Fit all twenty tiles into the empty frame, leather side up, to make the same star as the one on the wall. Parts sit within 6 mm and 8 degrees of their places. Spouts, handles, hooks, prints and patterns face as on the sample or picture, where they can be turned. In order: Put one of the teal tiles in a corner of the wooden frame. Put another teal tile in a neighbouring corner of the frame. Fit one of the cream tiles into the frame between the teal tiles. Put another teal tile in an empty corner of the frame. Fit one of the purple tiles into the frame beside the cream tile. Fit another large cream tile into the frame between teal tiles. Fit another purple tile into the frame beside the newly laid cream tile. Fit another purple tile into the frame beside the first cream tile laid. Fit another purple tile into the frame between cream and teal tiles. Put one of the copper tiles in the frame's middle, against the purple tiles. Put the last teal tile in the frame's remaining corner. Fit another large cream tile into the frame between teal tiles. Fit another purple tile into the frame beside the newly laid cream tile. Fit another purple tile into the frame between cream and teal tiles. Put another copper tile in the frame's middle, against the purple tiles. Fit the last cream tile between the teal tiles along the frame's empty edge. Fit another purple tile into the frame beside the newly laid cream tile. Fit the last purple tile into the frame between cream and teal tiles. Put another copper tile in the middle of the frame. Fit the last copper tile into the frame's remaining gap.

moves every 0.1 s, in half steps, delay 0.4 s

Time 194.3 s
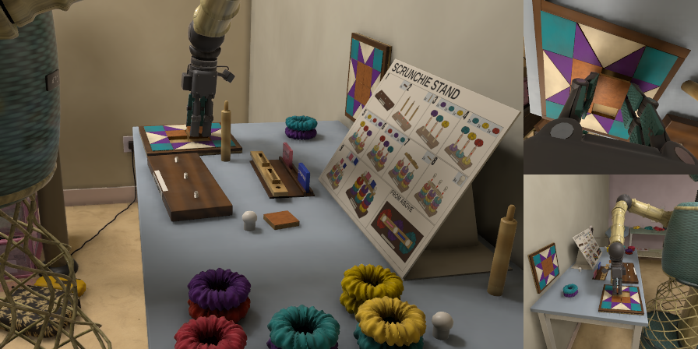C521 R465610609492600505526507404049e490494503

R500510500
R503510499
R504504498
R505502496
R507502497
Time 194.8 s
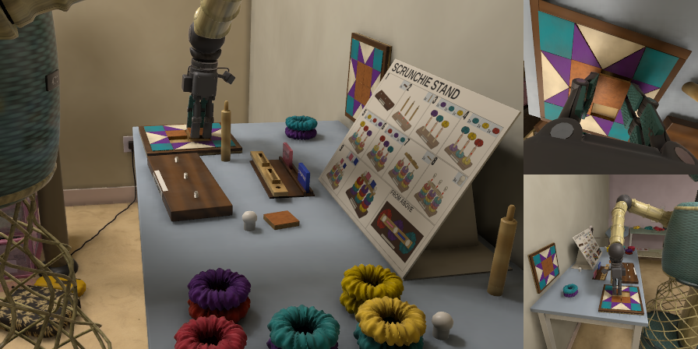C521 R465611609492600505526507404049e490494503

R503504499496500495500
R497506501492500487500e481480528
R497506501493500485500e483490527
R497504501495500489500e494504515
hold
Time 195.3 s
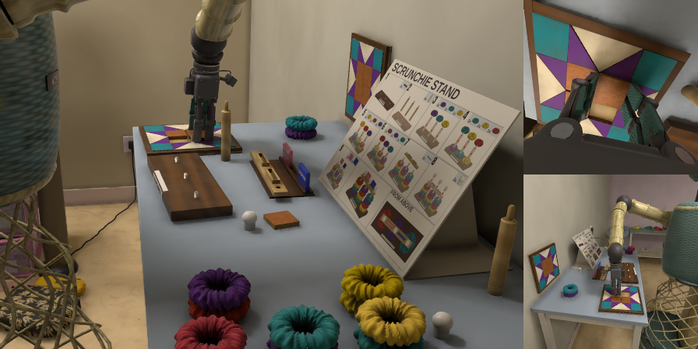C521 R466613609492600505526507404049e490495503

hold
hold
R500500500500500500512
hold
hold
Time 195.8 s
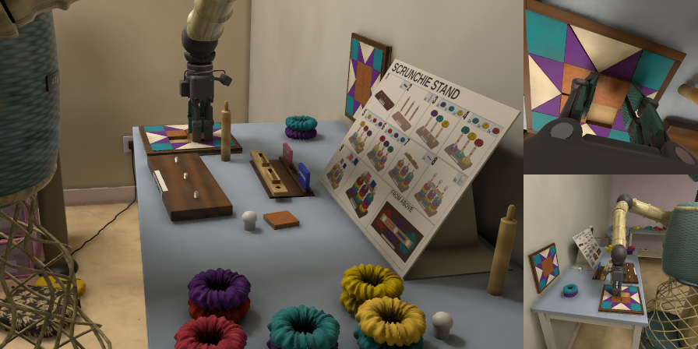C521 R466614609501600500527500404049e488493508

hold
R500498500
R500486500
R499472497
R498460482
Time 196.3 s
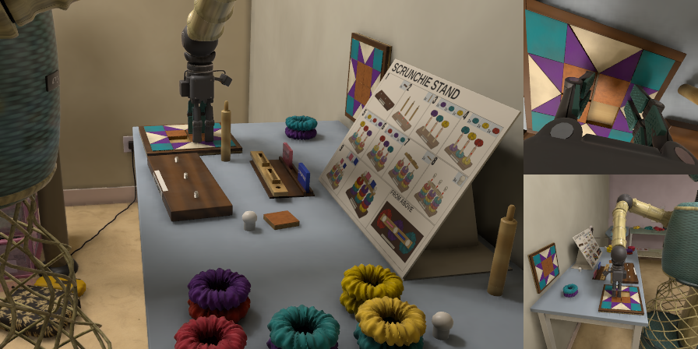C521 R466614609501600500527500404061e488493508

R497456459e505466457
R495466426500498500500e511464435
R498480397499496502500e515462415
R508488384499496502500e515464401
R518492379499496502500e515472394
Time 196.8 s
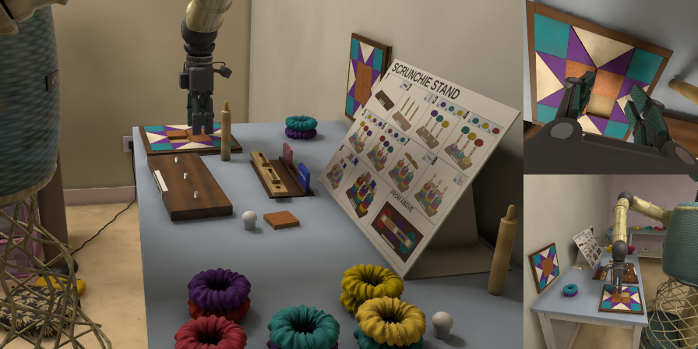C521 R466607606501600500527500404061e487489506

R531494381499496502500e514478388
R544494384498496499500e511484386
R551494387498496499500e506490385
R555494389497496501500e502490382
R560492393499496502500e496496383
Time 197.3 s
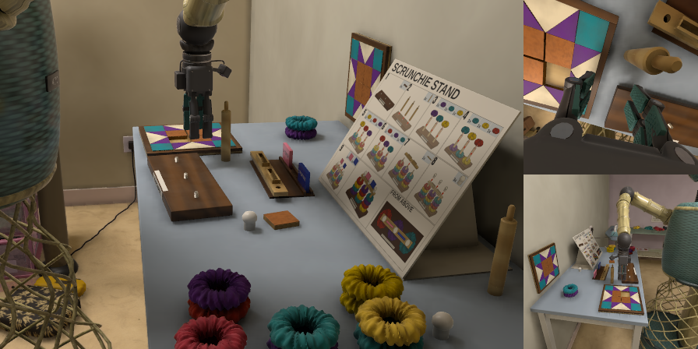C521 R468602577500600501530501405061e491479482

R562494392497496501500e492500385
R566494395497496501500e488502387
R567494396498496499500e481502390
R567494396498496499500e477506392
R566496397498496499500e475510395
